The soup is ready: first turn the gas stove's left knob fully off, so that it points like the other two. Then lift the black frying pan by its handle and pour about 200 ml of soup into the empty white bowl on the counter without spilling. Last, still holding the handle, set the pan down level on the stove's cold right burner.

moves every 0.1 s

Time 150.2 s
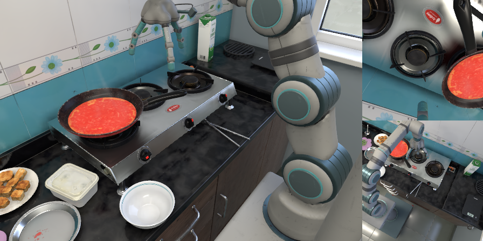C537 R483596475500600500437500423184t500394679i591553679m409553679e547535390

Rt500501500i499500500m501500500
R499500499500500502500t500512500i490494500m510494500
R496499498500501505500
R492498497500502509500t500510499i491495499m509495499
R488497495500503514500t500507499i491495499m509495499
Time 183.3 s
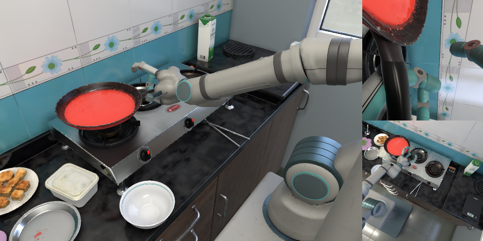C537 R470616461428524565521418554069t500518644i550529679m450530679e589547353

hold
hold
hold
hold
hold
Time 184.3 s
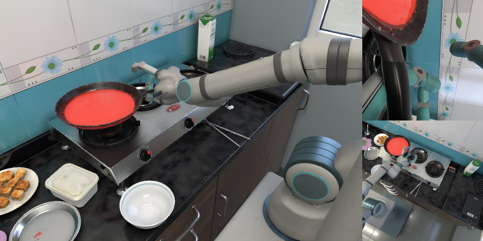C537 R470616461428524565521418554069t500517644i550529679m450530679e589547353

hold
hold
hold
hold
hold
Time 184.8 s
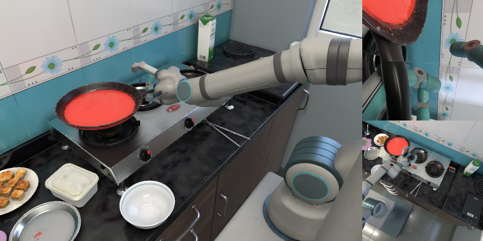C537 R470616461428524565521418554069t500517644i550529679m450530679e589547353

hold
hold
hold
hold
R501496497
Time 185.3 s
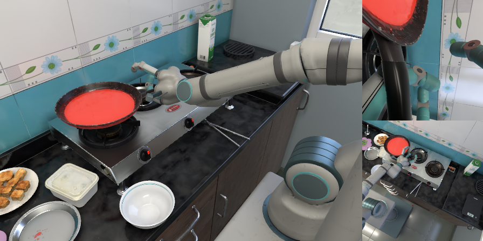C537 R470616461428524565521418554068t500517644i550529679m450530679e589547353

R502496496496499506500
R503496496496497506500
R504495495495496506500
R506494493495495506500
R507495492495494506500
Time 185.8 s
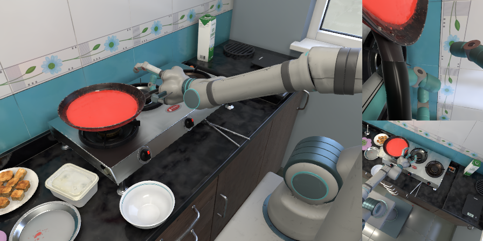C537 R472616460424523560518418555069t500518644i550529679m450530679e593551350

R507497491495493506500
R506497491496493506500e504497492
R507496490496492506500e498486494
R508495488495491506500e494480495
R509496486494489506500e490478496
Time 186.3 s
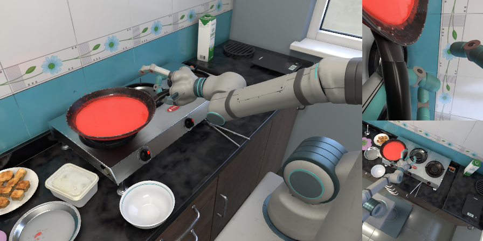C537 R476615455416523549510417555068t500517645i550529679m450530679e595550345

R510497486494488506500e488480497
R510498485494487505500e487484497
R510498485494487505500e486487498
R511498484494487505500e486489500
R511499484493487505500e487490502
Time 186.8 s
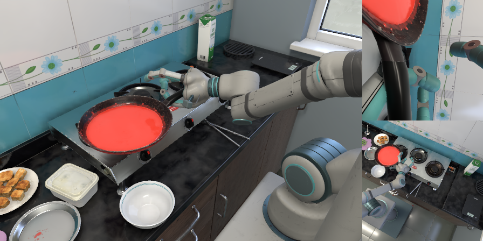C537 R481615447408522531499417556069t500517644i550529679m450530679e590544342

R510499484493488505500e487491504
R510500483493488504500e489492504
R510501482493488503500e490493505
R510501482493488503500e491493505
R510501482492488503500e491493506
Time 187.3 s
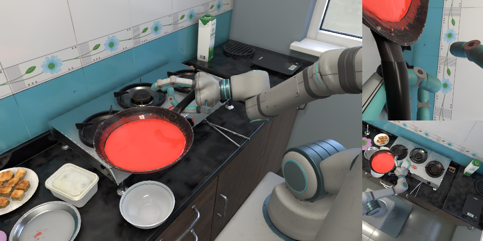C537 R486616436403522510487417554069t500518644i550529679m450530679e585542342

R510503482492489503500e492493507
R509504482492490503500e494493507
R508505482492490502500e494494507
R508507482492490501500e495494507
R508509483493491501500e495494508
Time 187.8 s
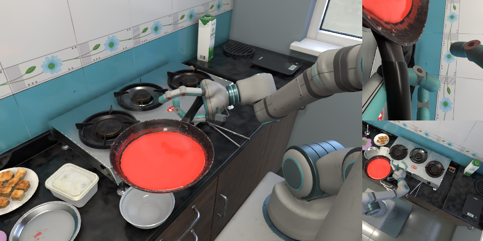C537 R492619423403521490477417550068t500517644i550529679m450530679e582542344

R508510483492491501500e496495508
R507511484492492500500e496495508
R506512485492492499500e497494508
R506513486492493499500e497494509
R506513486492493499500e498495509
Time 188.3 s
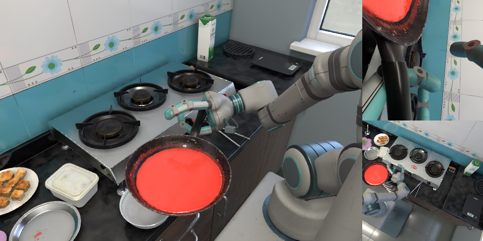C537 R495626415405522478470417547069t500517644i550529679m450530679e580542348

R505512488492494499500e498495508
R504511490492495499500e499494508
R503510492492496499500e499494507
R503508493492496498500e499494505
R503506494e499494504
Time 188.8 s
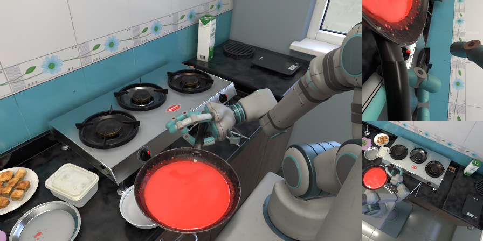C537 R498633408408523470465417544069t500518643i550529679m450530679e579543352

R502504495492497499500e500494503
R501503497492498497500e500494502
R501501499e500493501
R501499499492499497500e500493501
R501498500492499497500e500494501
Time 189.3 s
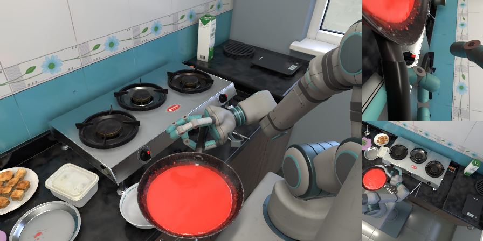C537 R498636406409525468462418544068t500517645i550529679m450530679e579542353

Re500495501
R500498500492499497500e500495502
R500498500492500497500e500495502
R500498501492500497500e500496502
Re500497503
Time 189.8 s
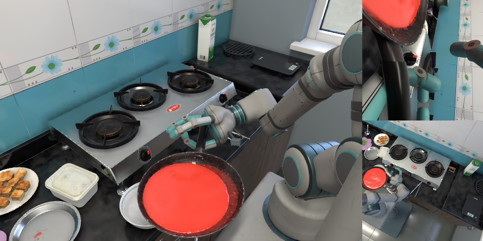C537 R498636406410527467460420545069t500517644i550529679m450530679e579542352

Re500496503
Re500496503
R501498500493500498500e500496503
Re500496503
hold
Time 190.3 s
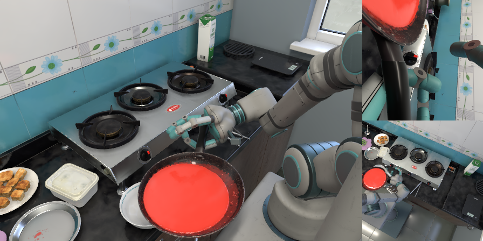C537 R498636406410528467459421545069t500518644i550529679m450530679e579542352

hold
hold
hold
hold
hold
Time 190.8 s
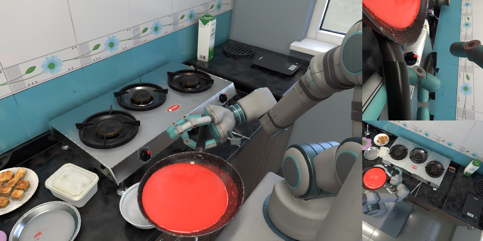C537 R498636406410528467459421545068t500517644i550529679m450530679e579542352

hold
hold
hold
hold
hold
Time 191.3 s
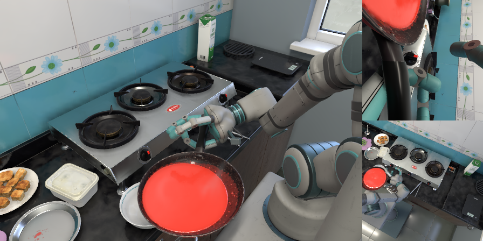C537 R498636406410528467459421545069t500518644i550529679m450530679e579542352

hold
hold
hold
hold
hold
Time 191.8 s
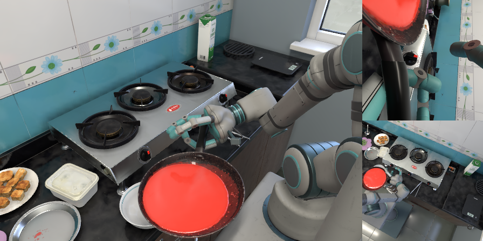C537 R498636406410528467459421545069t500518644i550529679m450530679e579542352

hold
hold
hold
hold
hold
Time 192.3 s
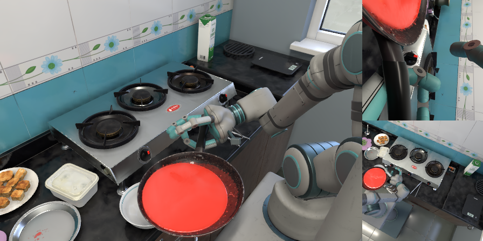C537 R498636406410528467459421545069t500517644i550529679m450530679e579542352

R500498500492500498500
hold
hold
hold
hold
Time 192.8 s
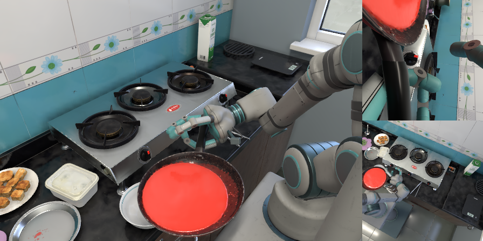C537 R498636406410528467459421545069t500518644i550529679m450530679e579542352

hold
hold
hold
hold
hold
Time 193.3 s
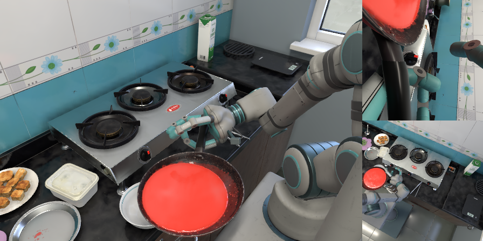C537 R498636406410528467459421545069t500517644i550529679m450530679e579542352

hold
hold
hold
hold
hold
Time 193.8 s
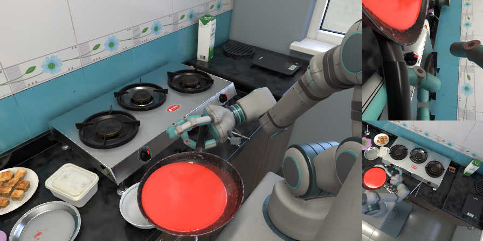C537 R498636406410528467459421545069t500517644i550529679m450530679e579542352

hold
hold
hold
hold
hold
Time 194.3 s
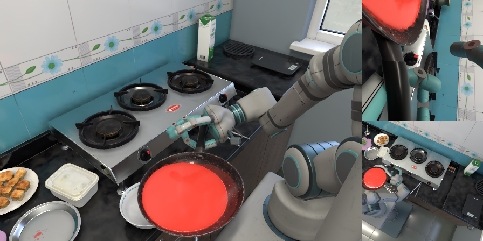C537 R498636406410528467459421545069t500518644i550529679m450530679e579542352

hold
hold
hold
hold
R501497500493500498500
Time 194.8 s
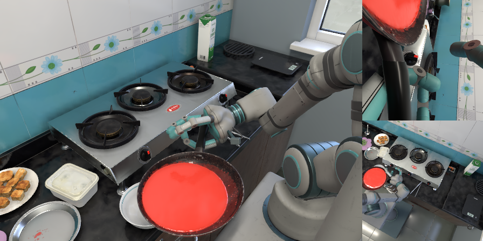C537 R498636406410528467459421545068t500517644i550529679m450530679e579542352

R501498500
R501498500493500498500
R501498499
R501498499493500498500
hold
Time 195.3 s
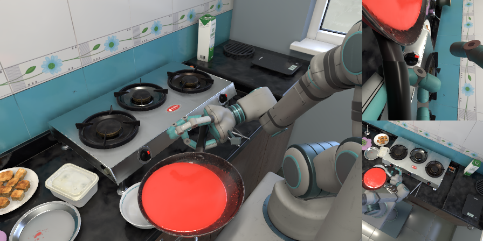C537 R499636406410529467458422545069t500517644i550529679m450530679e579542351

R501498499
R501498499492500498500
hold
R501498500493500498500
hold
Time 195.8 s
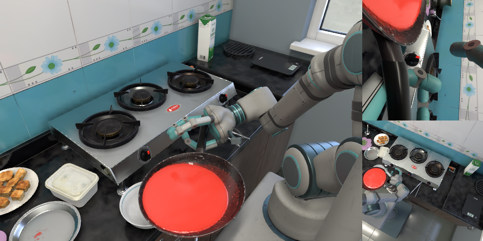C537 R499636406411530467457422546069t500518644i550529679m450530679e579542351

R501498500
hold
hold
Rt500498508
Rt500496509
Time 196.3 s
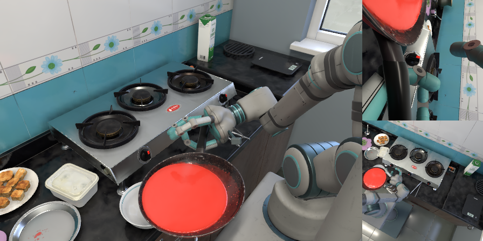C537 R499637406411530467457422546068t500515647i550529679m450529679e579542351

Rt500496508
Rt500503499
Rt500512490
Rt500514487
hold
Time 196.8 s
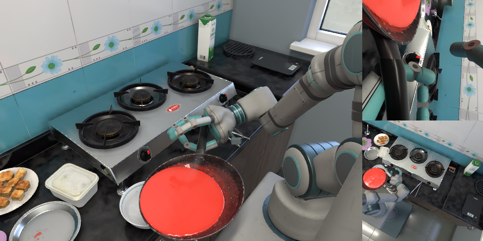C537 R499637406411530467457422546065t500511654i550529679m450529679e579542351

hold
hold
hold
hold
hold
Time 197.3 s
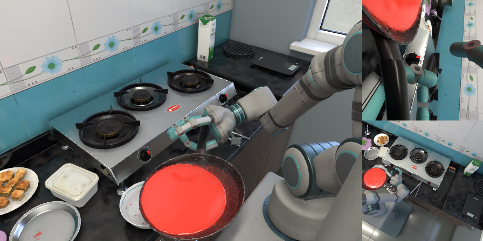C537 R499637406411530467457422546066t500513652i550529679m450529679e579542351

hold
hold
hold
hold
hold
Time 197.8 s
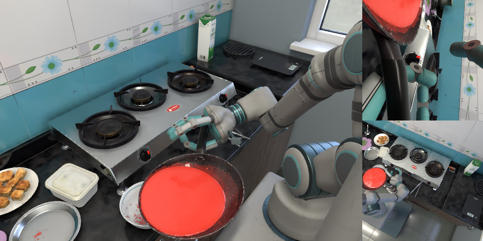C537 R499637406411530467457422546065t500512652i550529679m450529679e579542351

hold
hold
hold
hold
hold
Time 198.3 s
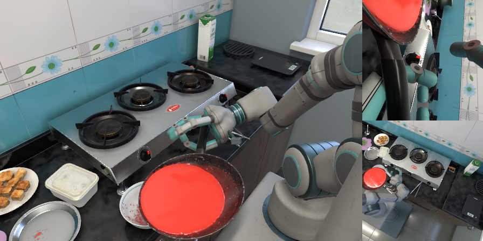C537 R499637406411530467457422546066t500513652i550529679m450529679e579542351

hold
R500498499
hold
R500498498
hold
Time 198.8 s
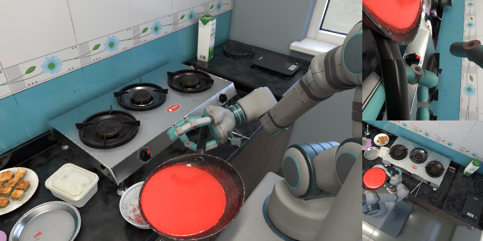C537 R499637405411530467457422546066t500514651i550529679m450529679e579542351

hold
hold
hold
hold
hold
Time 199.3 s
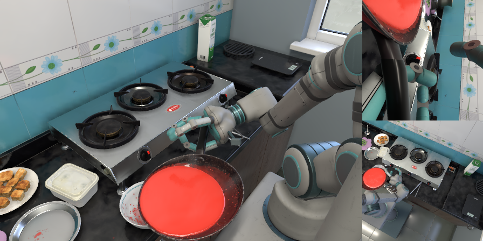C537 R499637405411530467457422546065t500512652i550529679m450529679e579542351

hold
hold
hold
hold
hold
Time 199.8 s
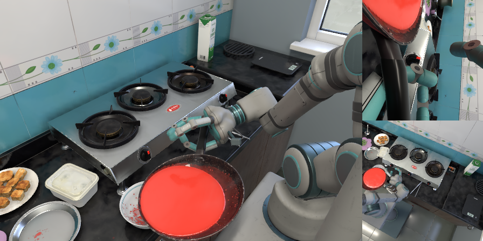C537 R499637405411530467457422546066t500513652i550529679m450529679e579542351

hold
hold
hold
hold
hold
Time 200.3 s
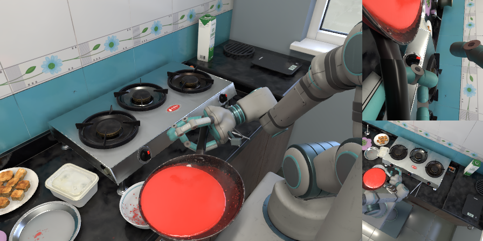C537 R499637405411530467457422546066t500513652i550529679m450529679e579542351

hold
hold
hold
hold
hold
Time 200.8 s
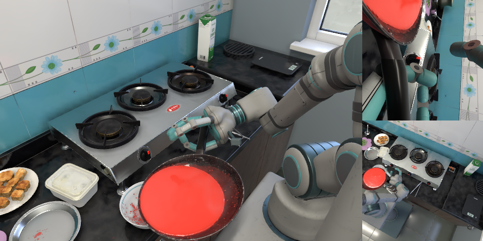C537 R499637405411530467457422546066t500512652i550529679m450529679e579542351

hold
hold
hold
hold
hold
